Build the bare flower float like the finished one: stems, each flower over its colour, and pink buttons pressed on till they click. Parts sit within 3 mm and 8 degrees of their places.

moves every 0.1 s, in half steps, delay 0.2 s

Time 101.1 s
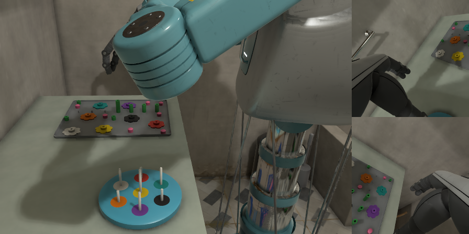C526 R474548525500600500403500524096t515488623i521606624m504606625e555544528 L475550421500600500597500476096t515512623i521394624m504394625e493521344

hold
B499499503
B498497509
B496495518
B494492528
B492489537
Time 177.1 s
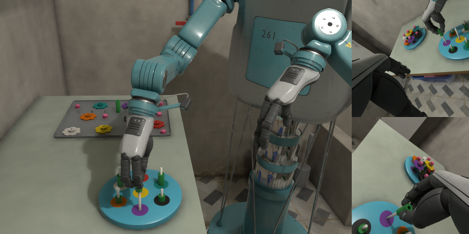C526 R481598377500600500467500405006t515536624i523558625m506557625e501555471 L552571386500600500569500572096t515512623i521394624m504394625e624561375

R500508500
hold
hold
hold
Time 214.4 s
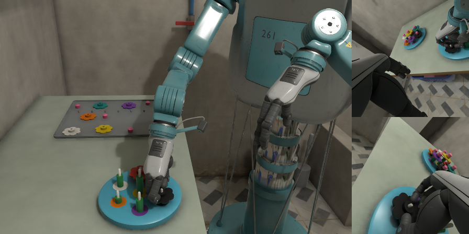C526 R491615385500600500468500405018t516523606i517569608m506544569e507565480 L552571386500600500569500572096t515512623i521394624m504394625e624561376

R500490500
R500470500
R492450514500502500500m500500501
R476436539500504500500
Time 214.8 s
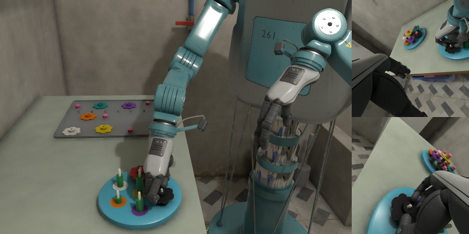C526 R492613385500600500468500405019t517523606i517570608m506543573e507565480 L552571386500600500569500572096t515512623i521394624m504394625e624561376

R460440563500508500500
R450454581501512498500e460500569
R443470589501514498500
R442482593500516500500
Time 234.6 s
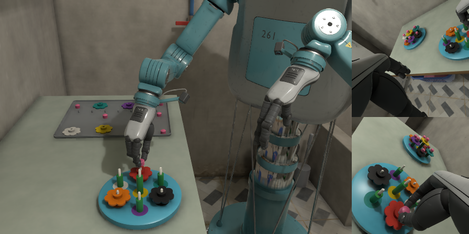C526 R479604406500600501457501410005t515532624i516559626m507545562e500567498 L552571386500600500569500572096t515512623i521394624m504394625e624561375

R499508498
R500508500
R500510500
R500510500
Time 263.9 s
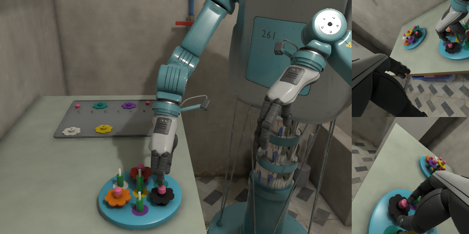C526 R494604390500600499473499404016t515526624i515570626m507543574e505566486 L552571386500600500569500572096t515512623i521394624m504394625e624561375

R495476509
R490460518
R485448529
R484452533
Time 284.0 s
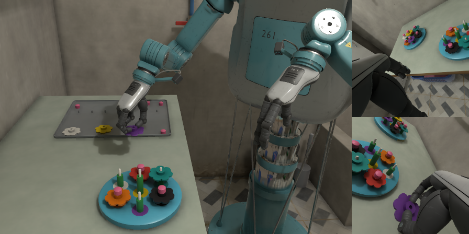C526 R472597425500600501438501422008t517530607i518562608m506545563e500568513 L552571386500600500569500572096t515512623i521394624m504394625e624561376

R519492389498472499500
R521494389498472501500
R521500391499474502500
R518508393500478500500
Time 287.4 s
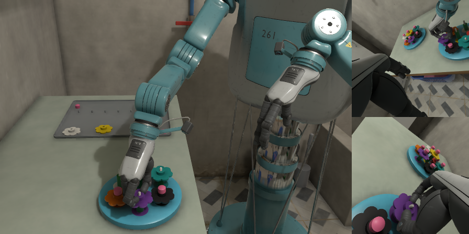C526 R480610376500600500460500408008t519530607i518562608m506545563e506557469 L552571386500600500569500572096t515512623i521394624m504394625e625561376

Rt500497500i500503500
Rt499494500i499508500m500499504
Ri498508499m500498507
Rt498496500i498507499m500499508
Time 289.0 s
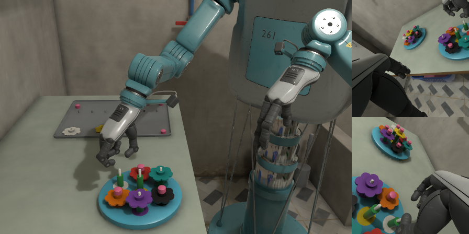C526 R466598397500600500428500430017t517524606i517569607m506544573e499562485 L552571386500600500569500572096t515512623i521394624m504394625e625561376

R459502561502536501500i500501500
R458506562500536500500
R456506562500538500500
R457508560500538500500
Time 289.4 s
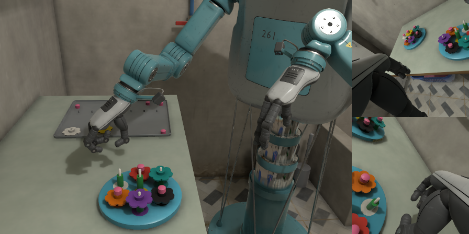C526 R458599409500600500414500449019t517523606i517570608m506544574e499564490 L552571386500600500569500572096t515512623i521394624m504394625e624561376

R457508560502536501500
R456508562502536501500
R457510560500538500500
R459512561500538500500e493498517
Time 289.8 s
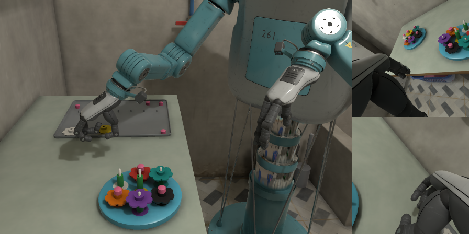C526 R447601424500600500402500478019t517523606i517571608m506544574e499565496 L552571386500600500569500572096t515512623i521394624m504394625e624561376

R459512561502538501500
R456510562502538501500
R457512560500538500500
R457514560500536500500
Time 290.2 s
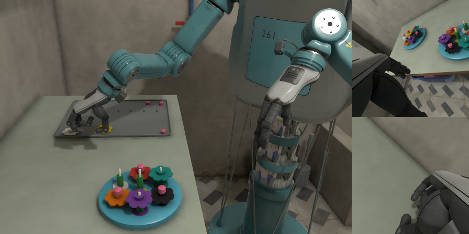C526 R438603437500600500400500506019t517523606i517571608m506544574e498565499 L552571386500600500569500572096t515512623i521394624m504394625e625561376

R459516561499536502500
R459516561501538502500
R459516561502538501500
R457518558500536500500
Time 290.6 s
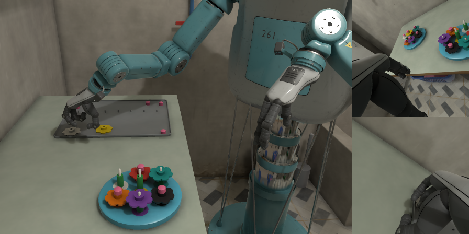C526 R430606448500600499405500530019t517523606i517571608m506544574e497565500 L552571386500600500569500572096t515512623i521394624m504394625e625561376

R457520560500536500500
R456524562500534500500
R455530564502530501500
R463532553501520502500
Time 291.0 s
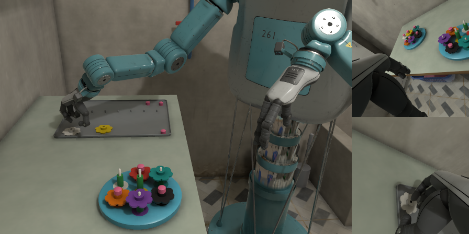C526 R421610461500600500416500555019t517523606i517571608m506544574e495563500 L552571386500600500569500572096t515512623i521394624m504394625e625561376

R474530536
R488522519500502500500
hold
R498502499
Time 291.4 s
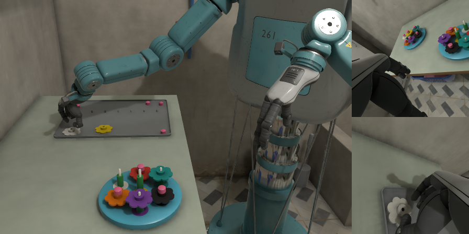C526 R414617471500600500424500565019t517523606i517571608m506544574e492560499 L552571386500600500569500572096t515512623i521394624m504394625e625561376

hold
hold
hold
R501508496
R502516494
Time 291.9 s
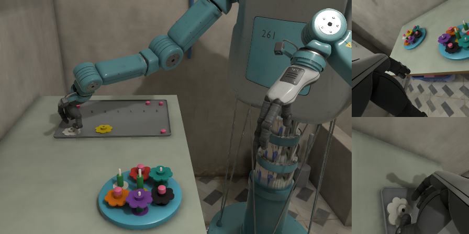C526 R413617471500600500424500564019t517523606i517571608m506544574e491560499 L552571386500600500569500572096t515512623i521394624m504394625e625561376

R502520494
R501520498
R500516500
R499512502
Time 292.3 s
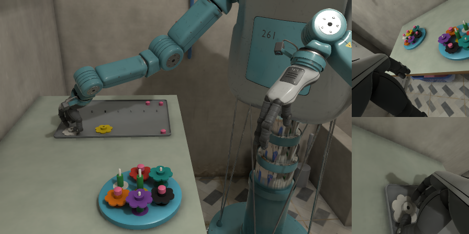C526 R414621470500600500424500564019t517523606i517571608m506544574e492559497 L552571386500600500569500572096t515512623i521394624m504394625e625561376

hold
R500502500
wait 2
Rt501505500i501495500
hold
Ri500495500
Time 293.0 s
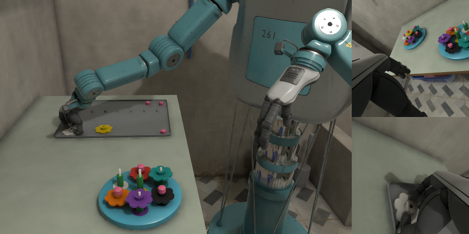C526 R414622471500600500424500564019t517523606i517570607m506544574e492559497 L552571386500600500569500572096t515512623i521394624m504394625e625561376

Ri500495500
Rt500501500
Rt500502500i500495500
Rt500499500i500499500
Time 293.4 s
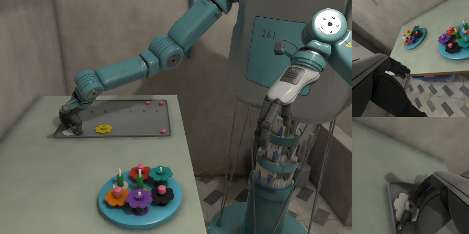C526 R414623471500600500424500564011t518528606i518564607m506544574e492559497 L552571386500600500569500572096t515512623i521394624m504394625e625561376

Rt500501499i500498499m500500499
Rt500503498i501497498m500500497
Rt500505498i501496498
R501494498t500503499i500496499m500500497
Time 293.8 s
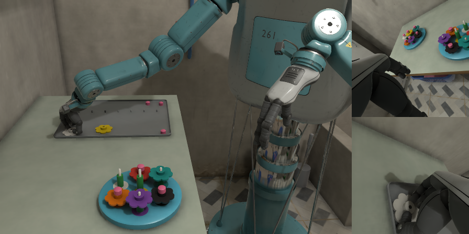C526 R414623471500600500424500564010t517528606i518562607m506544574e492559497 L552571386500600500569500572096t515512623i521394624m504394625e625561376

R501484496t500501500i500498500m500500497
R511472485500496500500m500500497
R528462464500490500500m500500497e509512513
R543460440500482500500i501497499
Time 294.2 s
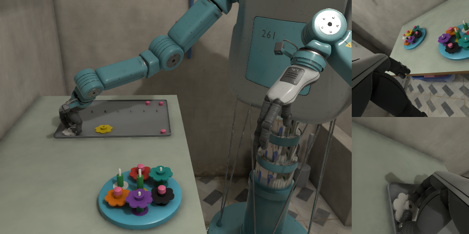C526 R414620470500600500423500564008t518530606i518563608m507544570e492560497 L552571386500600500569500572096t515512623i521394624m504394625e625561376

R554462425500472500500m500500498
R559466416500468500500t500502499i501496498
R562472414501466498500i500495498m500501498
R562476414501466498500i500496498m500501498
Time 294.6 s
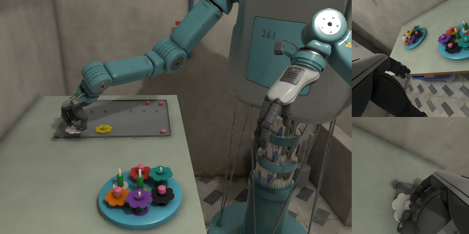C526 R424612457499600500414499551008t518530606i518563608m507544567e496564498 L552571386500600500569500572096t515512623i521394624m504394625e624561375

R564480413500466500500t500500499i500497499m500500499
R564480413498466499500m500500501
R562482412499466498500e512500474
R562482412500466500500t500501500m500500501
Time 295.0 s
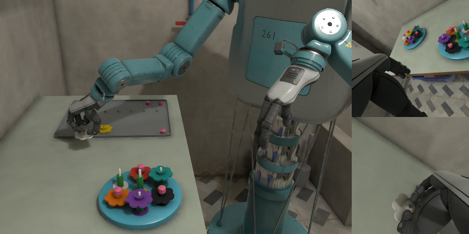C526 R435608440499600500405499531009t518530606i518563608m507545565e500565494 L552571386500600500569500572096t515512623i521394624m504394625e624561376

R562484412500466500500
R565488411498466499500e502488467
R563490410498466499500e498482466
R559494418501470498500e506486460
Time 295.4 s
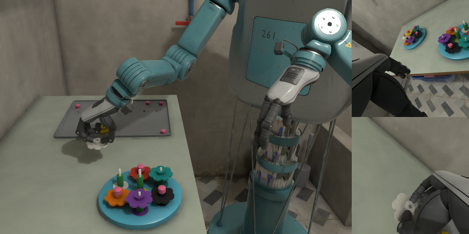C526 R451604419500600500400500503009t518529607i518563608m507544566e503564486 L552571386500600500569500572096t515512623i521394624m504394625e624561376

R557498423501476498500e516490455
R546502437500484500500
R530508457498492499500
R515508477m500500499
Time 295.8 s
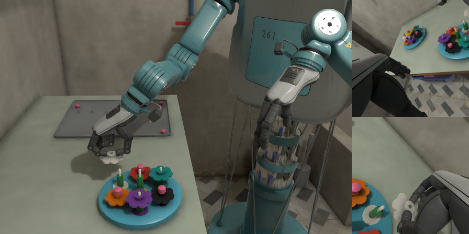C526 R462603404500600500401500484009t518529607i518563608m507544566e504562479 L552571386500600500569500572096t515512623i521394624m504394625e624561375

R507506492
hold
hold
hold
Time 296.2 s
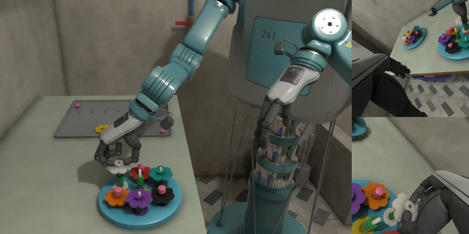C526 R466604397500600500402500481009t518529607i518563608m507544566e507561474 L552571386500600500569500572096t515512623i521394624m504394625e624561375

hold
R499502502
R497504503
R498506501
R499510502
R500512500
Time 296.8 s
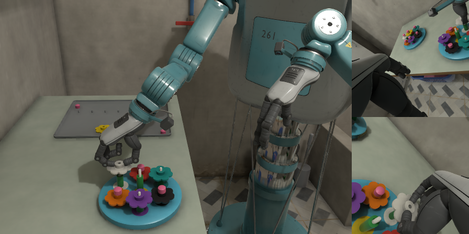C526 R466604398500600500402500481009t518529607i518563608m507544565e507561475 L552571386500600500569500572096t515512623i521394624m504394625e624561375

R500510500
R501510498
R500512500
R500512500
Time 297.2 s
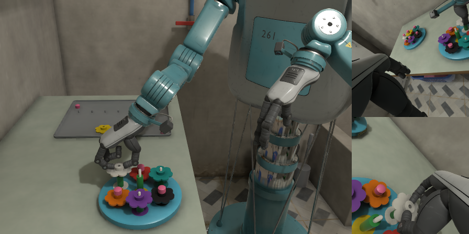C526 R466606398500600500402500481009t518529607i518563608m507544565e507562475 L552571386500600500569500572096t515512623i521394624m504394625e624561375

R500510500
R500510500
R500510500
hold
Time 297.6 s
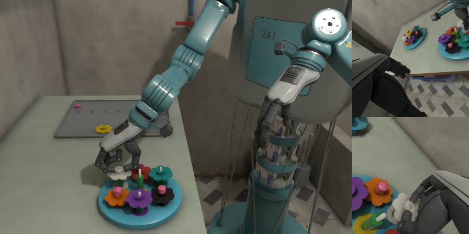C526 R466609398500600500402500481009t518529607i518563608m507544565e507562475 L552571386500600500569500572096t515512623i521394624m504394625e624561375

hold
hold
R500500500i500498499
Rt501500500i500499500
R500502500t500499500i500501500
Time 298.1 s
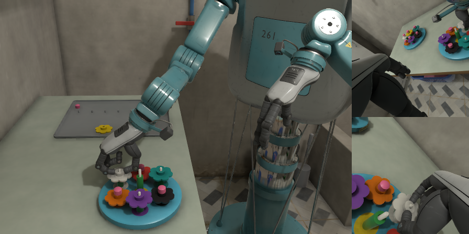C526 R466610398500600500402500481009t518529607i518563608m507544565e508562475 L552571386500600500569500572096t515512623i521394624m504394625e624561375

Rt500498500i500502500
Rt499497500i500503500
Rt499497500i499503500
Rt499495500i499507500m500499503
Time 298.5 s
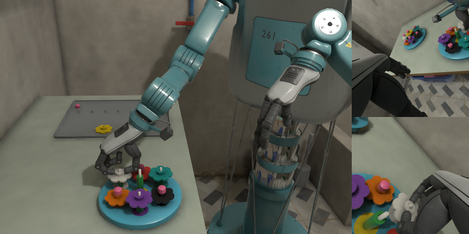C526 R466610398500600500402500481012t518527607i518565608m507544565e508562475 L552571386500600500569500572096t515512623i521394624m504394625e624561375

Ri499508500m500499506
Rm500500506
Ri500504500m500500505
R500490500i500502500
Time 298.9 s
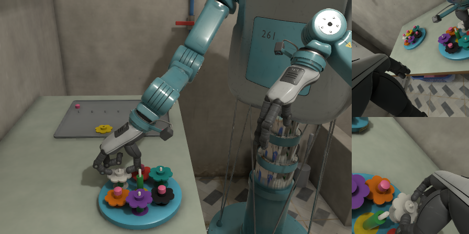C526 R466610398500600500402500481020t517523607i517572608m507543571e508562475 L552571386500600500569500572096t515512623i521394624m504394625e624561375

R499470502t500501500i500499500m500500502
R491464524500496500500t500503499i500498499
R477474562500492500500t500505499i500495499m500500498
R468490593500486500500t500499500i500499500m500500501
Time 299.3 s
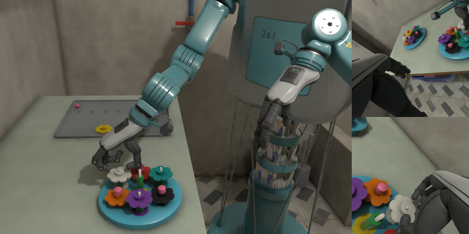C526 R466606398500600499402500480020t517523607i517573608m507543573e507562475 L552571386500600500569500572096t515512623i521394624m504394625e624561375

R464500604500482500500t500501500i500498500m499500500e466518613
R464508606502480501500t500498501i500500501m500500502
R464510604502478501500t500499500m500500501
R464512604500478500500
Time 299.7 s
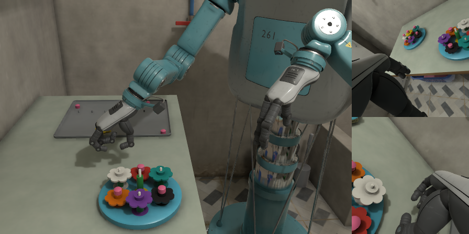C526 R459604418500600499405500470017t517525606i517570607m506543574e502567493 L552571386500600500569500572096t515512623i521394624m504394625e624561375

R462514603500480500500
R462516603501480498500
R464518604501478498500
R464518604500478500500e487450605
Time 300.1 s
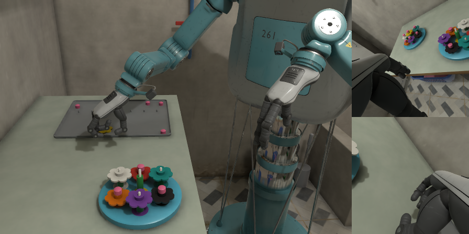C526 R450608443500600500412500453018t517524606i517570608m506543574e496564524 L552571386500600500569500572096t515512623i521394624m504394625e625561376

R464522604500480500500e487442596
R464524598500482500500
R469526589500484500500
R474524572500488500500
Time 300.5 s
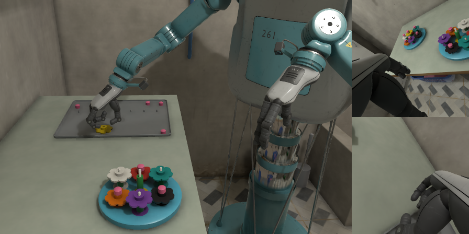C526 R443612465500600500420500440018t517524606i517570608m506543574e494553544 L552571386500600500569500572096t515512623i521394624m504394625e625561376

R483524549
R490518526
hold
hold
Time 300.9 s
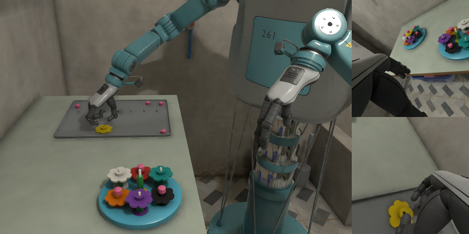C526 R439617476500600500423499436018t517524606i517570608m506543574e494547551 L552571386500600500569500572096t515512623i521394624m504394625e625561376

hold
hold
R502508501
R502518501
R502522501
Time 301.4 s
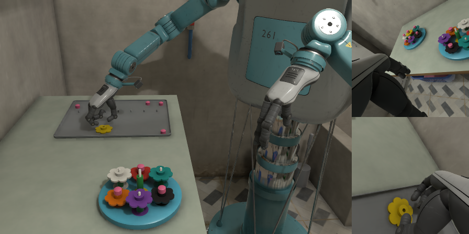C526 R439617476500600500423499436018t517524606i517570608m506543574e494547551 L552571386500600500569500572096t515512623i521394624m504394625e625561376

R500522500
R500518500
R500512500
hold
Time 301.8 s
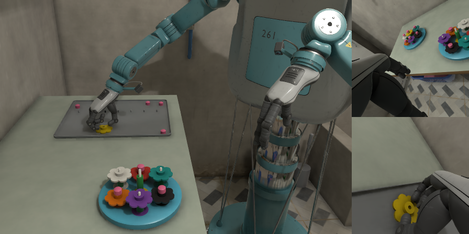C526 R439622476500600500423500436018t517524606i517570608m506543574e495550549 L552571386500600500569500572096t515512623i521394624m504394625e625561376

hold
Rt500503500i500497500
Rt500505500i500495500
hold
R500502500i501495500
Ri501495500
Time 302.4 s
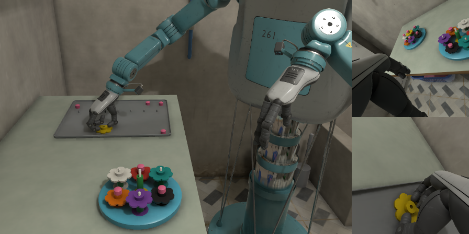C526 R439622476500600500423499436014t517526606i517567607m506543574e495550549 L552571386500600500569500572096t515512623i521394624m504394625e625561376

Rt500502500i500498500
Rt500499500
Rt501500499i500499499m500500499
Rt501502499i501496499m500500497
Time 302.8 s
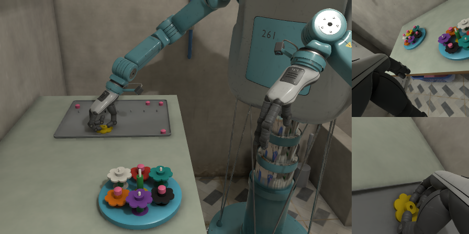C526 R439623476500600500423500436009t517529606i518563607m506543574e495550549 L552571386500600500569500572096t515512623i521394624m504394625e625561376

Rt501504498i501495498
R501498498t500504499m500500497
R502490494t500505498i501495498m500500497
R507478485500498500500m500500497
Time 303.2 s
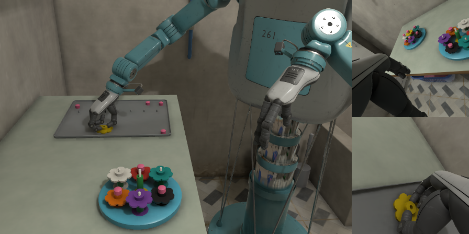C526 R439623476500600500423500436008t518530606i518562607m506543571e495550549 L552571386500600500569500572096t515512623i521394624m504394625e625561376

R518468462500496500500i501494498m500500497
R530464436500494500500m500500497
R538464416500490500500
R544466405500486500500m500500497
